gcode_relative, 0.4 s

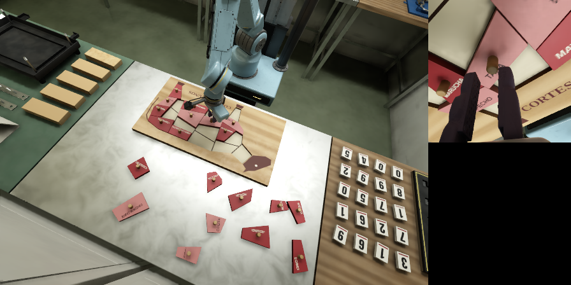R 500 -10 59, 0 1 -100, -58 -81 -1, 20. Base. Camera 960 121 697, -48 -10 -87, -38 92 10

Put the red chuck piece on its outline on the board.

G91 G1 X34.9 Y29.8 Z24.9 A-0.6 B-1.0 C0.0 S26.3
